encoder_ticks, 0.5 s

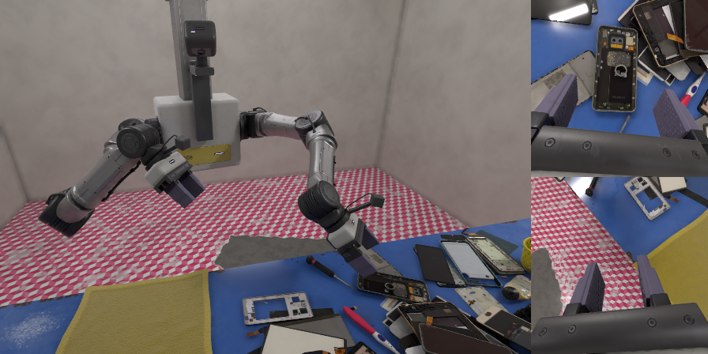R joints 65 35 -36 113 -108 88 11, 546 -132 202, 46 54 -70, 77 -64 1, 42. L joints 102 12 -124 54 -111 71 95, 774 221 84, 52 52 -68, 71 -70 0, 94. Torso joints 109. Base. Camera 1195 -228 538, -83 37 -41, 40 92 1
2788,2447,1636,3336,820,3052,2175,42,3211,2182,643,2660,789,2857,3135,94,109,0,0,2048

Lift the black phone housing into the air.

2788,2447,1636,3335,820,3051,2174,42,3133,2142,636,2548,781,2843,3150,94,109,0,0,2048
